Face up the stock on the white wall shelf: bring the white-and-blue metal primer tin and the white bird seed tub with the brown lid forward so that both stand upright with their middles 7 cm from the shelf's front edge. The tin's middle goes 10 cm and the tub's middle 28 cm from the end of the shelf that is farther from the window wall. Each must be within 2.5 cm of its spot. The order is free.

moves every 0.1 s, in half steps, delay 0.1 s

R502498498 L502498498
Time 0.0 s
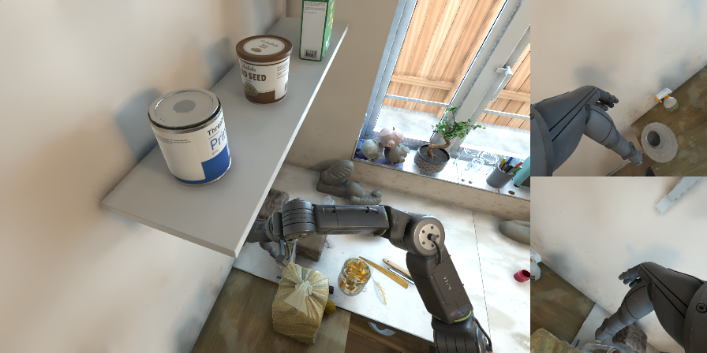C548 R490663336500600500407500537080t513490603i518589604m503590605r489590602l476588586e584641333 L475645229500600500593500463081t513510603i518411604m503410605r489410602l476412586e537632164

Rt506503501i500503499m500501500
Rt531522501i501508497m500508499r500503499
Rt549548489i503521488m500521494r499511496l498504498 L504500500
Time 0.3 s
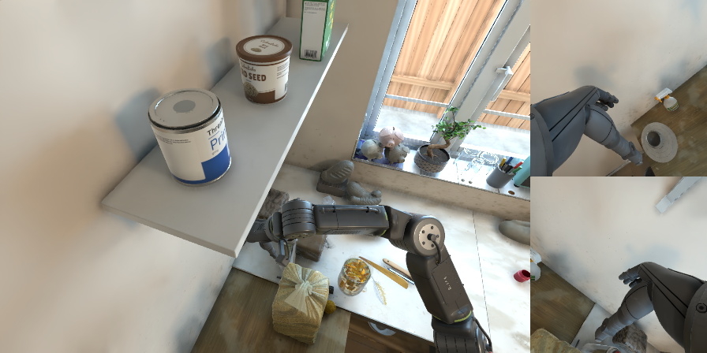C548 R490663336500600500407500537080t514490604i518589604m503590605r489590602l476588586e584641333 L475645229500600500593500463081t513510603i518411604m503410605r489410602l476412586e537632164

Rt543570472i504527481m500528489r497524487l495508494
R504500500t510576460i504523481m500526486r496526483l492513488
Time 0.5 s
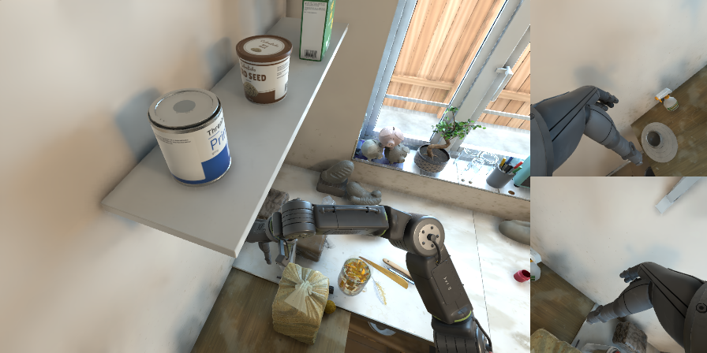C548 R490663336500600500407500537077t542508604i519597601m503598604r489594601l476588585e584641333 L475645229500600500593500463081t513510603i518411604m503410605r489410602l476412586e537632164

Rt489554468i502514486m500519486l492512488
Rt482529483i501504496m500508493r499507493l495506494
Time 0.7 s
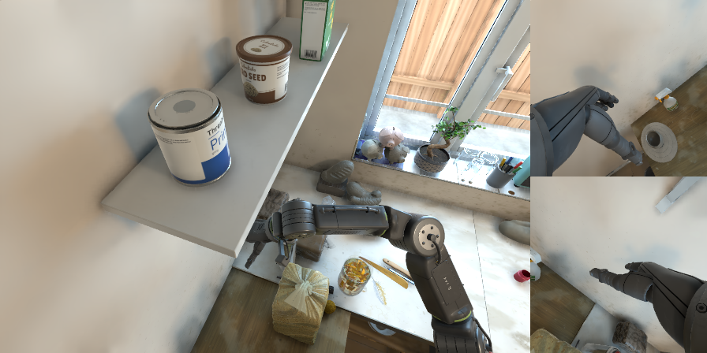C548 R490663336500600500407500537047t567557581i521615588m503618596r487612591l472594582e584641333 L475645229500600500593500463081t513510603i518411604m503410605r489410602l476412586e537632164

Rt491509495i500499501m501502498l497503497
Rt496503499i499483510m501490507r500496503l499503497
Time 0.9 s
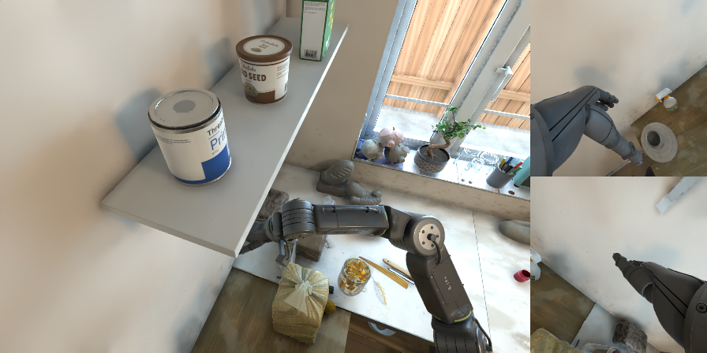C548 R490663336500600500407500537028t554582565i522619584m503626588r486619585l468599576e584641333 L475645229500600500593500463081t513510603i518411604m503410605r489410602l476412586e537632164

Rt501499501i498464511m501470512r501481511l501493504
Rt503496503i498456502m500454507r502462510l504476508
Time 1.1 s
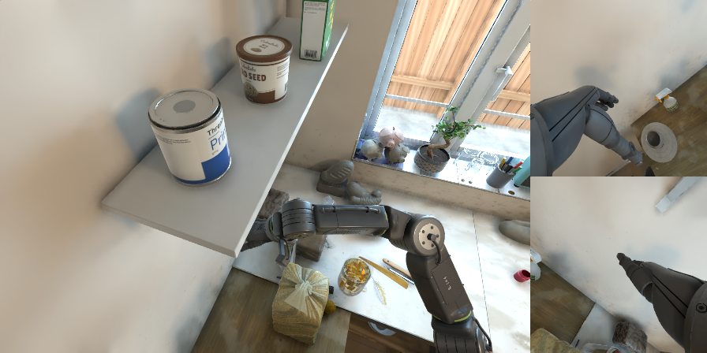C548 R490663336500600500407500537017t551585564i521609592m504620593r486616586l467601575e584641333 L475645229500600500593500463081t513510603i518411604m503410605r489410602l476412586e537632164

Ri498467494m500459500r503457503l505463504
Rm500474493r502468495l504469497
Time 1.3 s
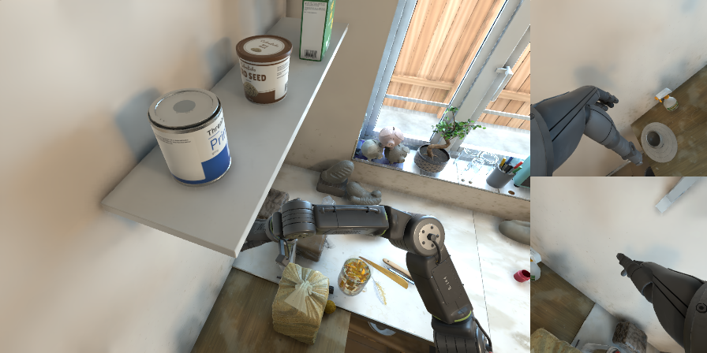C548 R490663336500600500407500537000t552584565i520584595m504597600r487599595l469591581e584641333 L475645229500600500593500463081t513510603i518411604m503410605r489410602l476412586e537632164

Ri500494497
Ri500498499r500494496
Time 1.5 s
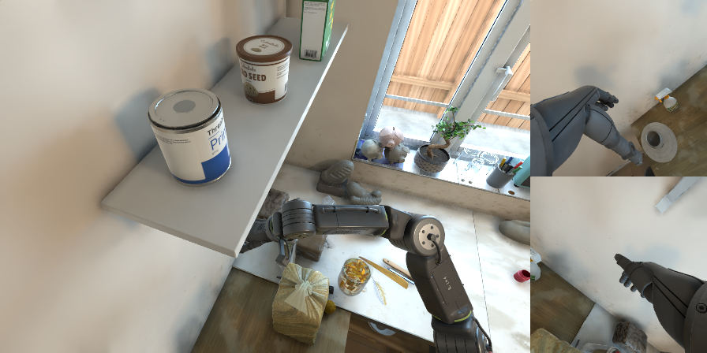C548 R490663336500600500407500537000t553581567i519569589m504575596r489572593l472565581e584641333 L475645229500600500593500463081t513510603i518411604m503410605r489410602l476412586e537632164

Rr500497498l501497497
R506492497502500502500
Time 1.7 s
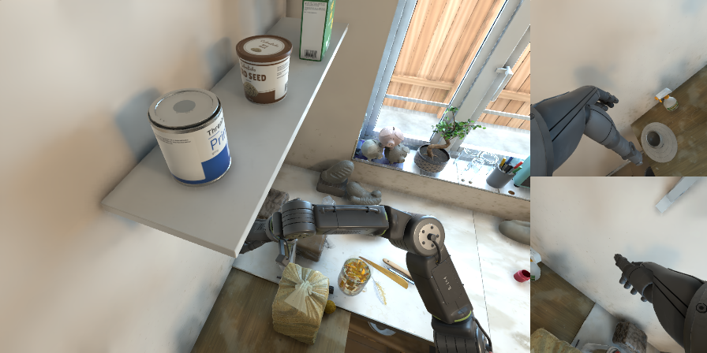C548 R490663336500600500407500537000t554581567i519568588m504571593r489567590l473560579e584641333 L475645229500600500593500463081t513510603i518411604m503410605r489410602l476412586e537632164

R515484491503500506500
R528468484507498515500
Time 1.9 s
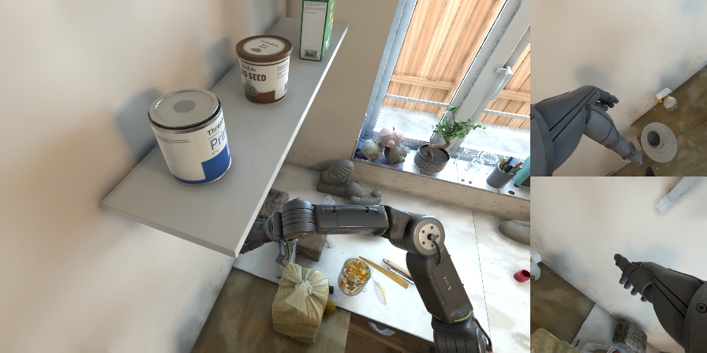C548 R490663336500600500407500537000t554581567i519567588m504571593r489566589l474558577e585641333 L475645229500600500593500463081t513510603i518411604m503410605r489410602l476412586e537632164

R542452476508498521500
R557434469511498529500
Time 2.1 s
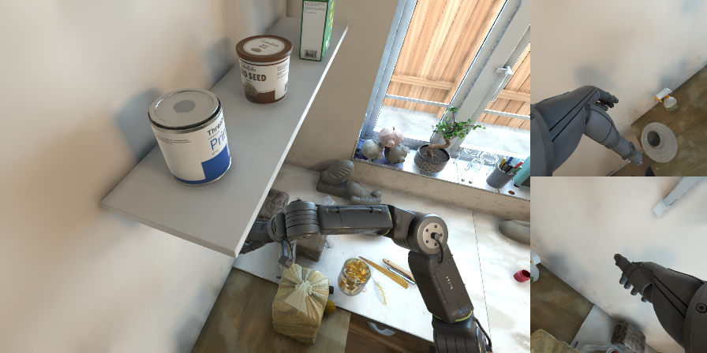C548 R491661335497600502407496537000t554581567i519567588m504571593r489566589l474558576e587640334 L475645229500600500593500463081t513510603i518411604m503410605r489410602l476412586e537632164

R566418464515498535500e576490521 L504498498
R566408462519496540500e570502526
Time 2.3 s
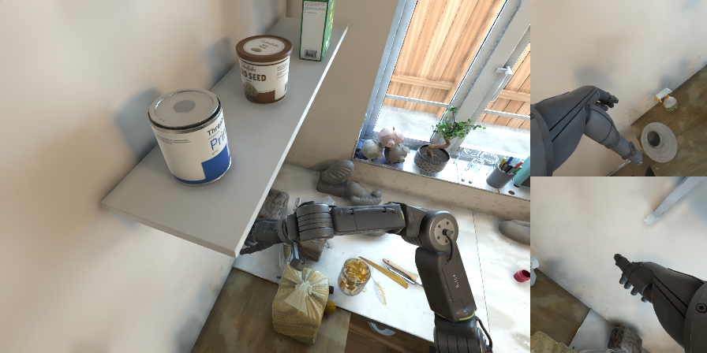C548 R495656333489599505407488536000t554581567i519567588m504571593r489566589l474558576e594638335 L475645229500600500593500463081t513510603i518411604m503410605r489410602l476412586e537632164

R562404461518496542500
R555406465518496542500e553504517
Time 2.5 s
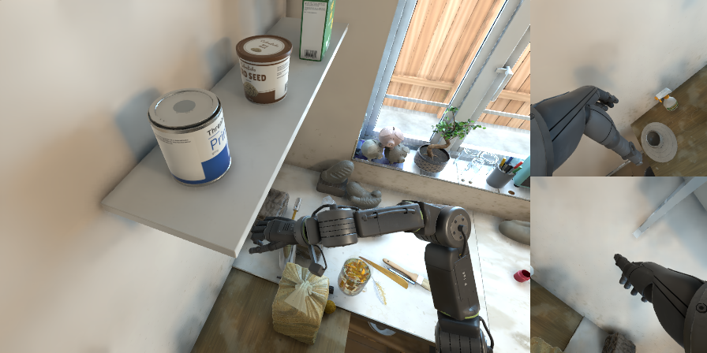C548 R502646329474596512410472533000t554581567i519567588m504571593r489566589l474558576e603638338 L475645229500600500593500463081t513510603i518411604m503410605r489410602l476412586e537632164

R549406466518496542500e543506514
R543406470518496542500e529508513
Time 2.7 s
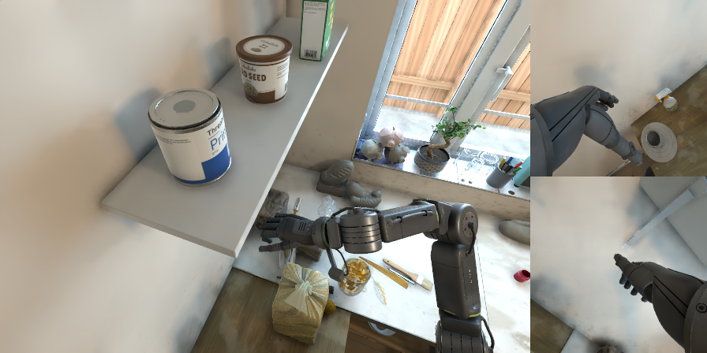C548 R505640327465592515413462531000t554581567i519567588m504571593r489566589l474558576e606638339 L475645229500600500593500463081t513510603i518411604m503410605r489410602l476412586e537632164

R535404471518496542500e515512513
R528406474518496542500e503512514
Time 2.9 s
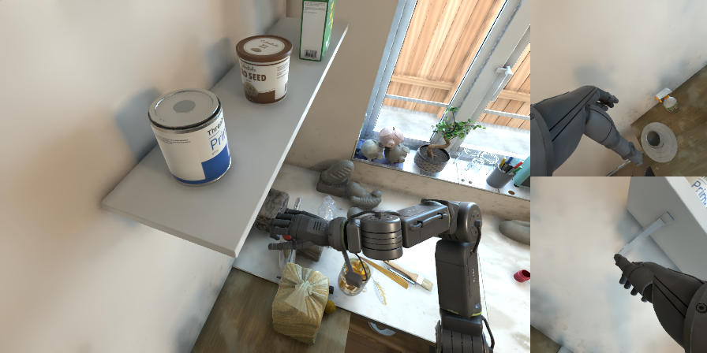C548 R508632324453586520418449528000t554581567i519567588m504571593r489566589l474558576e609639340 L475645229500600500593500463081t513510603i518411604m503410605r489410602l476412586e537632164

R520408478518496542500e495512512
R514408481518496542500e489510509
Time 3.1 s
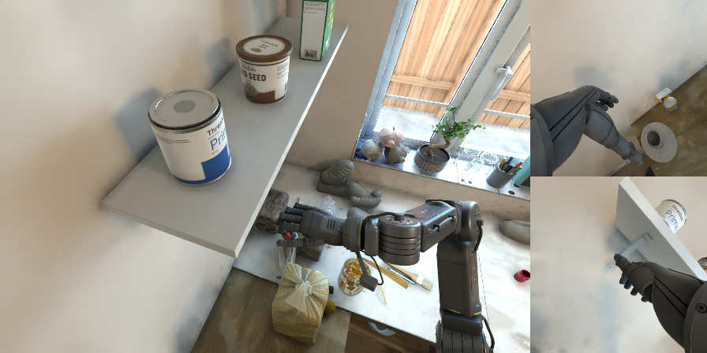C548 R511623322443578524425438524000t554581567i519567588m504571593r489566589l474558576e610640341 L475645229500600500593500463081t513510603i518411604m503410605r489410602l476412586e537632164

R508408483518496542500e484508505
R501410486518498542500e476508504
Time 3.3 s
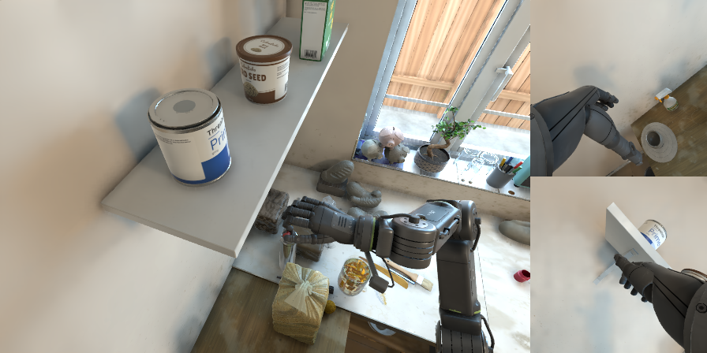C548 R512615321433569528433428519000t554581567i519567588m504571593r489566589l474558576e610640342 L475645229500600500593500463081t513510603i518411604m503410605r489410602l476412586e537632164

R493412489519498540500e474506502
R489422491517498538500e476500498
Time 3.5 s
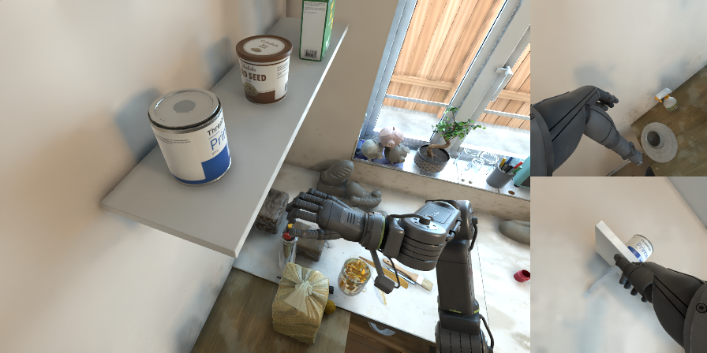C548 R512607319425559531442420514000t554581567i519567588m504571593r489566589l474558576e608641342 L475645229500600500593500463081t513510603i518411604m503410605r489410602l476412586e537632164

R486434495515496531500
R490448495512498525500
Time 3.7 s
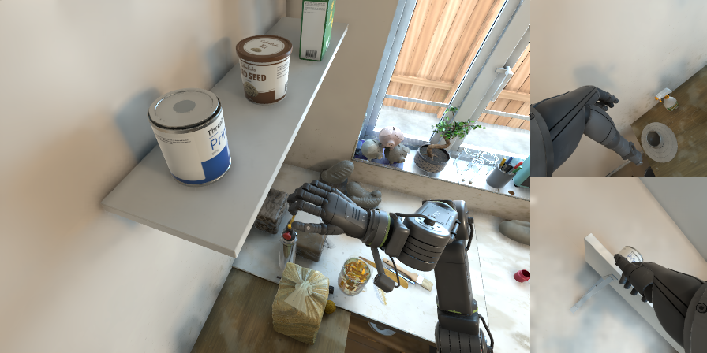C548 R510599319419549533452413510000t554581567i519567588m504571593r489566589l474558576e606641342 L475645229500600500593500463081t513510603i518411604m503410605r489410602l476412586e537632164

R492464497509498517500
R496478498505500510500
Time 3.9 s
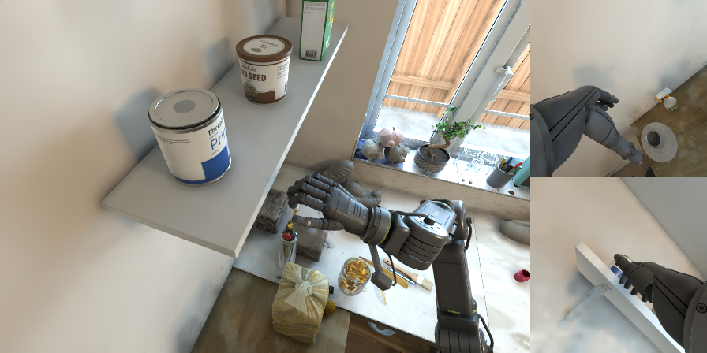C548 R509594319415540534459409506000t554581567i519567588m504571593r489566589l474558576e605641341 L475645229500600500593500463081t513510603i518411604m503410605r489410602l476412586e537632164

R498490500
hold
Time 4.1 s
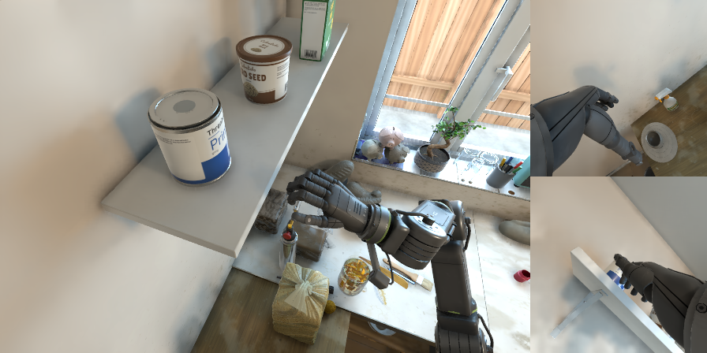C548 R508591318414537534462407504000t554581567i519567588m504571593r489566589l474558576e604641341 L475645229500600500593500463081t513510603i518411604m503410605r489410602l476412586e537632164

hold
hold
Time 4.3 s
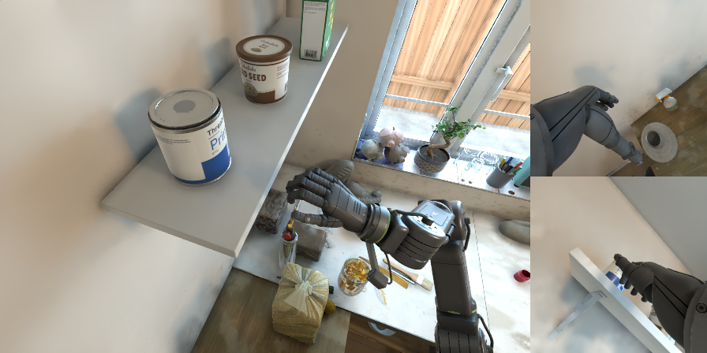C548 R508591318413536535463407504000t554581567i519567588m504571593r489566589l474558576e604641341 L475645229500600500593500463081t513510603i518411604m503410605r489410602l476412586e537632164

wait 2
R504498498
R506498497
hold
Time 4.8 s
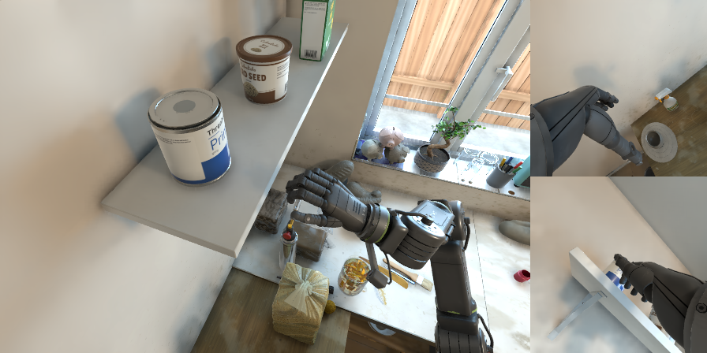C548 R508591319413536535463407504000t554581567i519567588m504571593r489566589l474558576e604641341 L475645229500600500593500463081t513510603i518411604m503410605r489410602l476412586e537632164

hold
hold
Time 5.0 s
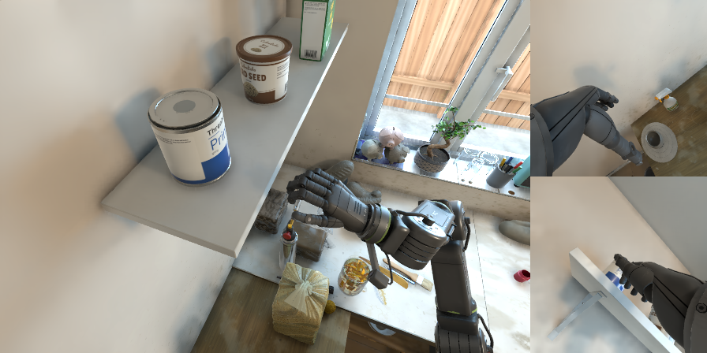C548 R508591318413536535463407504000t554581567i519567588m504571593r489566589l474558576e604641341 L475645229500600500593500463081t513510603i518411604m503410605r489410602l476412586e537632164

hold
R502496500
R502490500e500492498 L502490498e498494502
R502478498e500480500 L502478498e498482502
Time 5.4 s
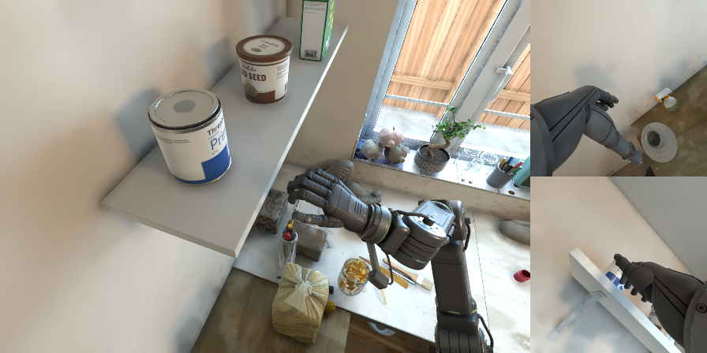C548 R509591318413536535463407504000t554581567i519567588m504571593r489566589l474558576e604641341 L475645229500600500593500463081t513510603i518411604m503410605r489410602l476412586e537632164

R504464498e500466500 L504464498e498466502
R504450498e498454500 L504450498e500454504
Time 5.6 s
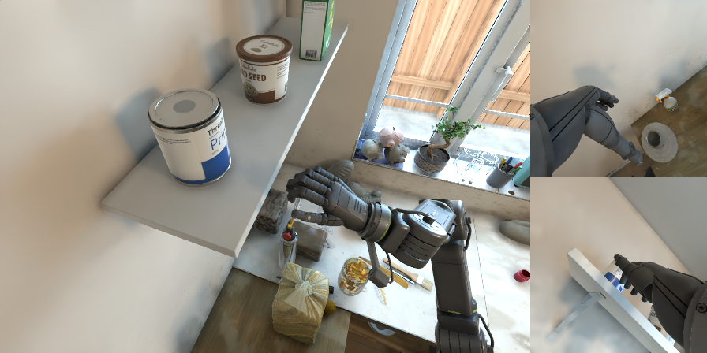C548 R508589318413536535463407504000t554581567i519567588m504571593r489566589l474558576e604638341 L475643229500600500593500463081t513510603i518411604m503410605r489410602l476412586e537630164

R504438498e496446496 L504438498e499446508
R504436498e496444496 L502436500e499444508
